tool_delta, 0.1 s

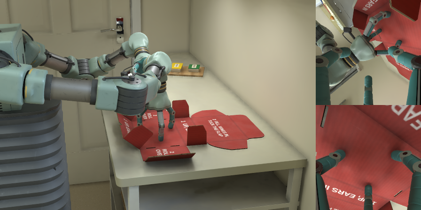R -2 625 1347, 0 100 1, -20 -1 98, 100, tips 0 -57 146, 48 29 146, -53 30 146. L -27 488 1448, 21 41 -89, -6 91 41, 80, tips 0 51 147, 40 -23 146, -40 -23 146. Base. Camera 641, 0 37 93, 100 0 0

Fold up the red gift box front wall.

R501498514501500500496t500501501i499499501m502498501 L432503502499485505498t500497500i500500500m500500500 B500500500
